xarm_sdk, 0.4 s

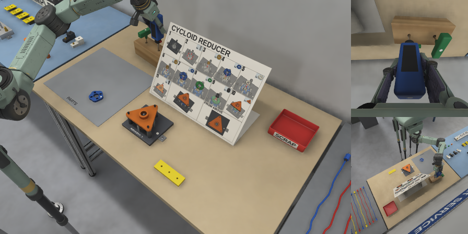R 851 -122 181, 45 -1 -90, 4 100 1, 41. Base. Camera 131 -858 831, 47 43 -77, 65 -76 -2
arm.set_servo_cartesian([851.5, -122.1, 180.9, 179.4, 26.5, 177.3])
arm.set_gripper_position(294)
base.move(0.0, 0.0, 0.0)

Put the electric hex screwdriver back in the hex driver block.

arm.set_servo_cartesian([851.3, -122.0, 164.0, 179.2, 26.4, 177.2])
arm.set_gripper_position(226)
base.move(-0.1, -0.2, 0.0)
